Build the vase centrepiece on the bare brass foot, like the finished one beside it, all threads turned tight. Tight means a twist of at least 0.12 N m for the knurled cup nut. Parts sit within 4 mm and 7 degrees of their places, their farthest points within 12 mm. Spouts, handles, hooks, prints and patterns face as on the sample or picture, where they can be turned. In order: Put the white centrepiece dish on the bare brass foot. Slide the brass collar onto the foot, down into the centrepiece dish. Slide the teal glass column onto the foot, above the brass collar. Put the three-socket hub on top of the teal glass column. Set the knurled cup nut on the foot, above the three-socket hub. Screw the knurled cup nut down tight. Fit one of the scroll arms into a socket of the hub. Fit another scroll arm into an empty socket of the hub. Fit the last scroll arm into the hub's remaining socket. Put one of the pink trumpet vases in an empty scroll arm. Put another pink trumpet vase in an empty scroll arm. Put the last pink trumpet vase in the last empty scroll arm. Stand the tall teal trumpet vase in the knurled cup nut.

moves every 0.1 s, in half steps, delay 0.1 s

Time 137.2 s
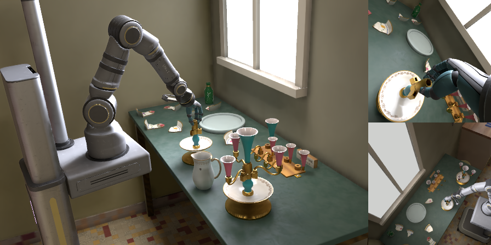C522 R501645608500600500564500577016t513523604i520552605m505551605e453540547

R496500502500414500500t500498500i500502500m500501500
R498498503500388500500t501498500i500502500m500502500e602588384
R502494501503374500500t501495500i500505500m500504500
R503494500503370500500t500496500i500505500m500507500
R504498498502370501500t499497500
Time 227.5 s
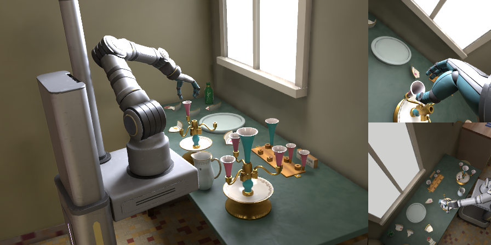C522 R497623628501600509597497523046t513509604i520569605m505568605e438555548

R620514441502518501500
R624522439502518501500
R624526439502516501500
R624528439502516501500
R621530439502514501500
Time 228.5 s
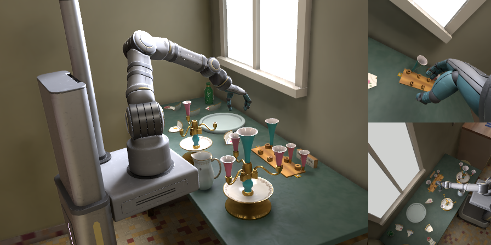C522 R546632605501599511600499500046t513509604i520569605m505568605e463555556

R617544442503514500500
R617548442503514500500
R614552442503516500500
R613558444502516501500
R605564448503516500500
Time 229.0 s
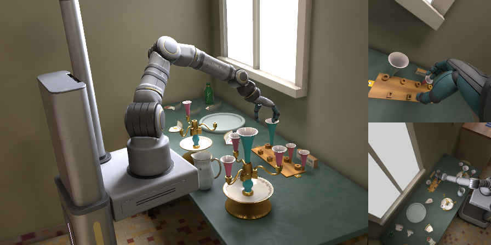C522 R574643592502599512599500488046t513509604i520569605m505568605e482562558

R597572452503516500500
R575572461503514500500
R552564473503512500500
R527546487503508500500
R510524493
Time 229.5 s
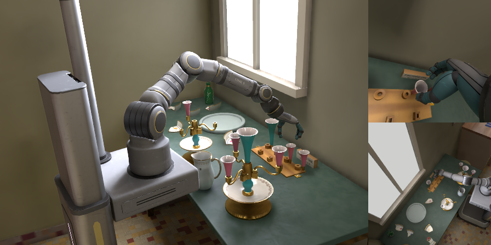C522 R593658583503599513597501477047t513509604i520569605m505568605e499576558

hold
hold
hold
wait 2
R500510497
R498522496498502499500
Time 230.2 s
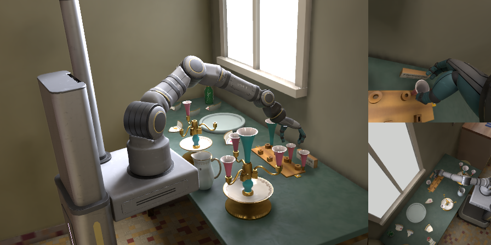C522 R594661582503599514597500475047t513509604i520569605m505568605e500579558

R498534496
R500536497
R501530498
R501522498
R500512500
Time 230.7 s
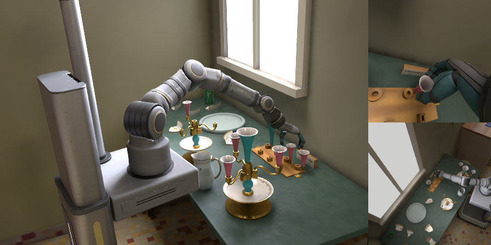C522 R594667581504599513597500474047t513509604i520569605m505568605e501583559

hold
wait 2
Rt500503500i500497500m500498500
Rt500506500i500495500m500495500
Ri500495500
Rt500505500i500495500m500495500
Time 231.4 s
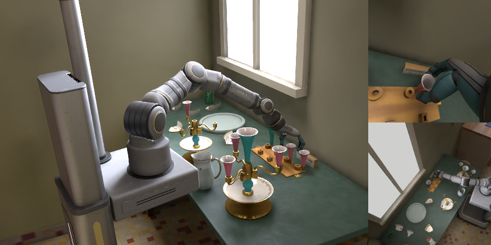C522 R594669581504599513597500474042t513512604i520566605m505567605e501584560

Rt500504500i500495500m500495500
Rt500504500i500495500
Rt500504500i500495500m501495500
Rt500504500i500495500m501496500
Rt500504500i500494500m500495500
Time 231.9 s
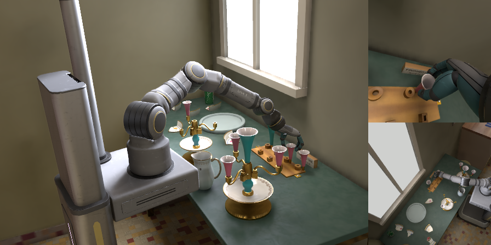C522 R594669581504599513597500474029t513518605i520559605m505559605e501584560

Rt500504500i500494500m500495500
Rt500505500i500494500m500495500
Rt500501500i500498500m500499500
Rt500506499i499497499m500499499
Rt501510497i499496498m500498498
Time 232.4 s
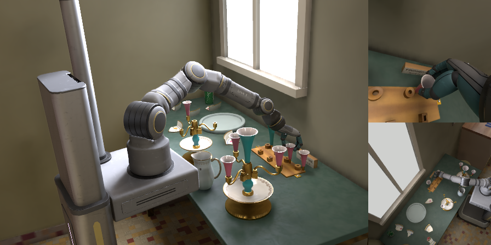C522 R594669581504599513597500474021t513520605i521554606m506554606e501584560

R501498498t501513497i499494498m500496498
R501484498
R501468498502500501500i499493498m499495498
R501456498
R501456498
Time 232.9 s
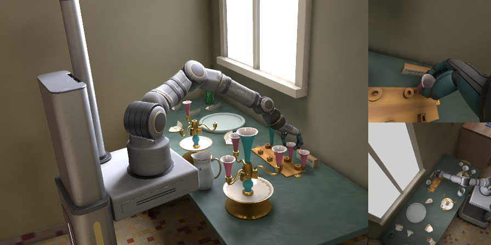C522 R594667581504599513597500474019t513522604i521553605m506555605e501583559

R501468498
hold
hold
hold
hold
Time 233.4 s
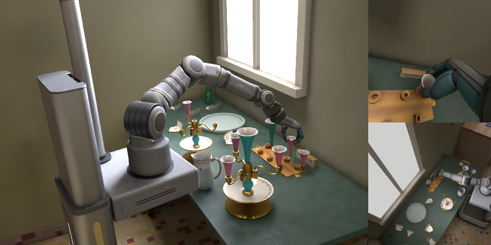C522 R594661581503599514597500474019t513522604i520553605m505554604e500579558

hold
Re506492492
Re516484482
Re519480477
Re520480475
R498498499e518482476
R488488499e502474484
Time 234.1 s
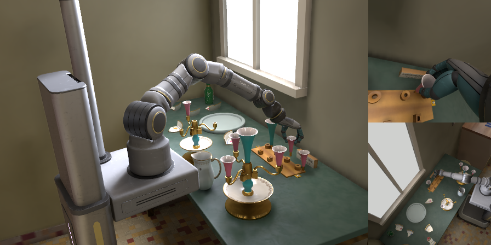C522 R594661581503599514597500474019t513522604i520553605m505554604e503576555

R473474500502504501500
R444460509502506501500
R417454516500508500500
R392450523500508500500
R379450521501508498500
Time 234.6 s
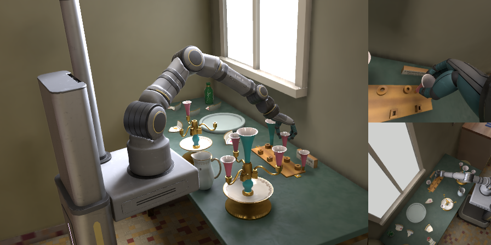C522 R588657582503599514596501472019t513522604i520553605m505554604e497568555

R374452517
R371456515502506501500
R371458515502508501500e401448480
R370460512
R370460512500508500500
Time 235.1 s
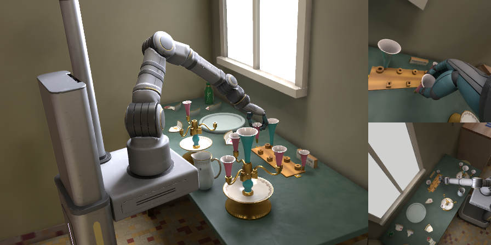C522 R559646587505599515594500467019t513522604i520553605m505554604e474555555

R370460512
R370460512499508502500
R370460509500508500500
R370460509500508500500
R370460509500508500500
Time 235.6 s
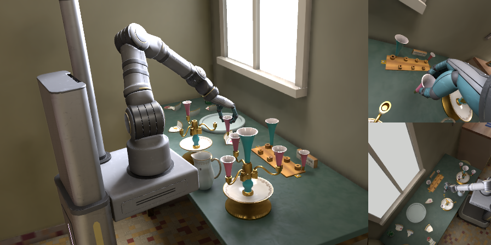C522 R531637589506599516593500462019t513522604i520553605m505554604e455547545

R370460509500508500500
R371460507500510500500
R372462506500510500500
R379464503502510501500
R399478503502510501500m501496499
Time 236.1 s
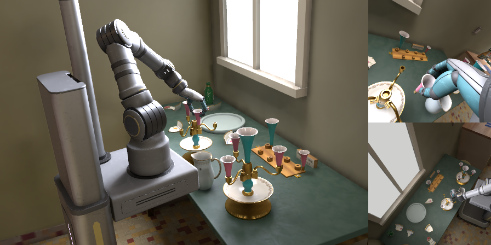C522 R505629591508598516590500457019t513522604i520553605m505554604e446542532

R427494501500510500500
R457504501500508500500
hold
hold
hold
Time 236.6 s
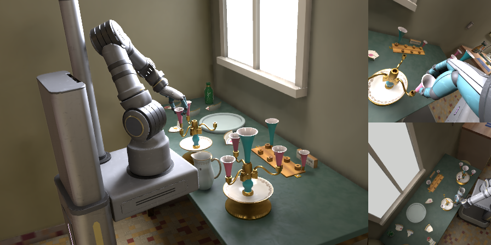C522 R487627591509598516587500451019t513522604i521553605m506555605e442541529

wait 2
R503506502499502502500
R505514504
R505518504497502500500
R504518501
R504516498
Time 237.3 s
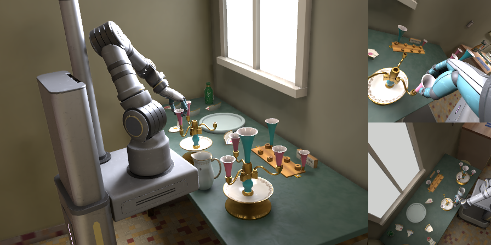C522 R487628592509598515587500450019t513522604i521553605m506555605e441543531

R501516498
R501516498t502511497e502502507
R501516498
R502510497
hold
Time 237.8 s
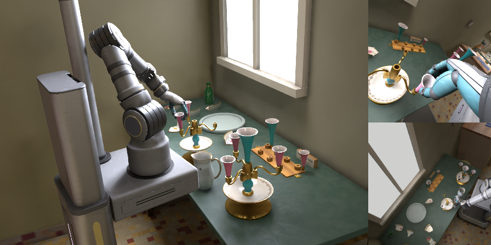C522 R487632592509599515586500450019t513523604i521553605m506555605e440544533

hold
hold
hold
hold
Rt501508498i499495499m499497499
Rt500502500i500499500m500499500
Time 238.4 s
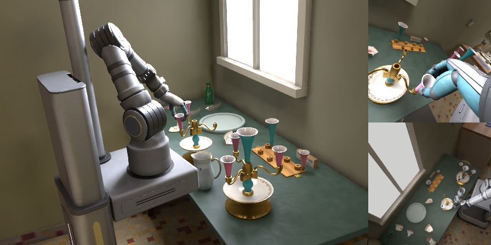C522 R487633592509599515586500450019t513523604i521553605m506555605e440544533

Rt500499500i500501500m500501500
Rt500499500i500501500m500502500
Rt500499500i500502500m500502500
Rt500498500i500503500m500503500
Rt500494500i500509500m500506500
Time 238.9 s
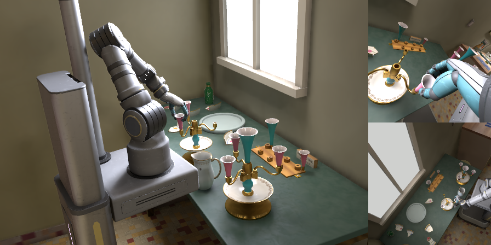C522 R487633592509599515586500450023t513520604i521555606m506556605e440544533

Rt500489500i500513500m500511500
Rt500491500i499511500m500510500
hold
hold
hold
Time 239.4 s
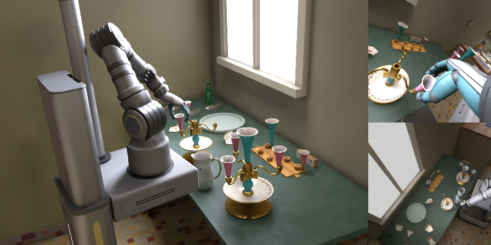C522 R487633592509599515586500450045t513510604i520568606m506568605e440544533

R503496500
R501482498
R501464498
R502448497
R509442494500498500500
R538454488500490500500
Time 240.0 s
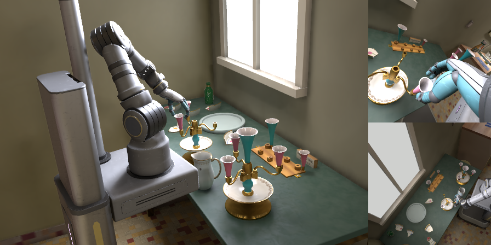C522 R487629592509599515586500450046t513510604i520568606m506569605e442542530

R573472481499484502500
R605492475499482502500
R621506469499484502500
R630514468500484500500
R630520468500484500500
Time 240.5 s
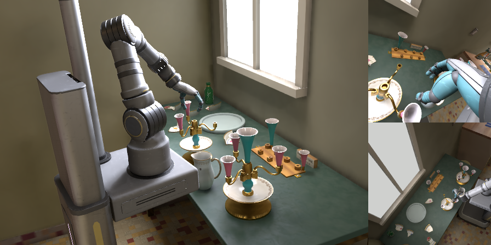C522 R502623588506599515591500459046t513510604i520568606m506569605e452537525

R630524468500484500500
R628526470500486500500
R628528470498486499500
R630530471500488497500
R630532471501488498500
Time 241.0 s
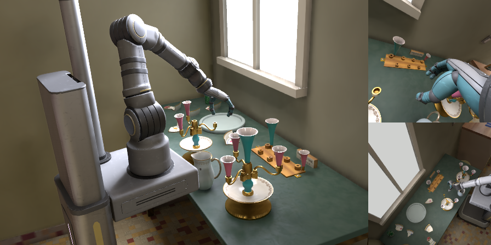C522 R530628582504599515595501469046t513510604i520568606m506569605e458539532

R628534470500488500500
R628536470500486500500
R628538470500486500500
R627542471501486498500
R626544470501486498500
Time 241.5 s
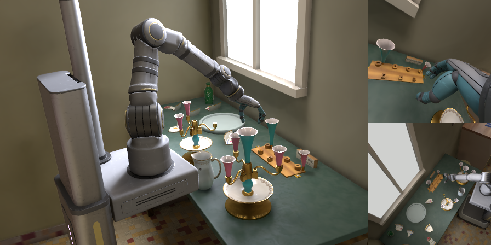C522 R557635576503599514598500479046t513510604i520568606m506569605e473544542

R624548472500486500500
R623550471500486500500
R622556472502486501500
R616560473503486500500
R606568476503486500500
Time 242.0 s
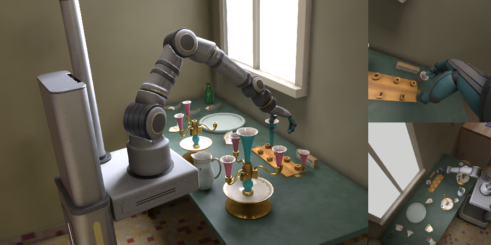C522 R584645569501599514599500489046t513510604i520568606m506569605e497553541

R591570480501486498500
R565566485500488500500
R540554492500490500500
R517534497
hold
